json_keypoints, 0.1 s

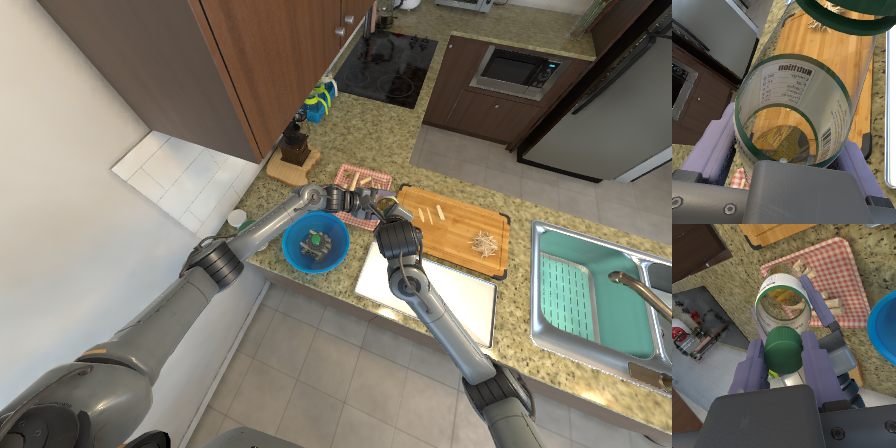R 567 -47 1247, 69 3 -72, -68 37 -63, 31. L 661 -44 1150, 40 -82 -42, -72 0 -69, 70. Base. Head 15 63. Camera 221 16 1814, 44 12 -89, 26 -97 0
{"right": {"points": [484.2, -50.9, 1333.7, 584.7, -56.7, 1263.6, 550.0, -37.5, 1231.1]}, "left": {"points": [613.2, 53.6, 1200.3, 628.3, -44.4, 1119.0, 693.5, -44.6, 1181.4]}, "base": [0.0, 0.0, 0.000], "head": [0.261, 1.099]}

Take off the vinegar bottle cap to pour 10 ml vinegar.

{"right": {"points": [484.3, -50.5, 1334.4, 574.2, -50.1, 1254.3, 560.5, -43.6, 1241.4]}, "left": {"points": [613.5, 54.1, 1200.7, 630.7, -44.2, 1121.3, 692.4, -44.2, 1181.1]}}
